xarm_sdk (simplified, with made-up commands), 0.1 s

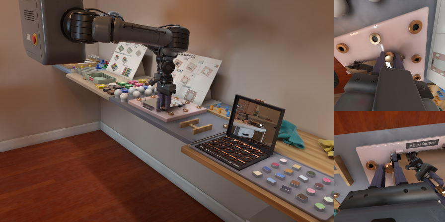R 489 -163 58, 0 0 -100, -9 100 0, 27. L 605 18 57, 0 0 -100, 91 -42 0, 27. Base. Camera -419 -1295 543, 59 73 -33, 79 -62 5
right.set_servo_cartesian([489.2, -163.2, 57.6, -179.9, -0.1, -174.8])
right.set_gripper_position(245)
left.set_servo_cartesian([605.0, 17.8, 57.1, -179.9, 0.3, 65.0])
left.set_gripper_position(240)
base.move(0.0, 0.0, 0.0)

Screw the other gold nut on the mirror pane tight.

right.set_servo_cartesian([489.1, -163.2, 57.6, -179.8, 0.4, -188.3])
right.set_gripper_position(381)
left.set_servo_cartesian([605.2, 18.7, 57.1, -179.7, -0.1, 53.0])
left.set_gripper_position(376)
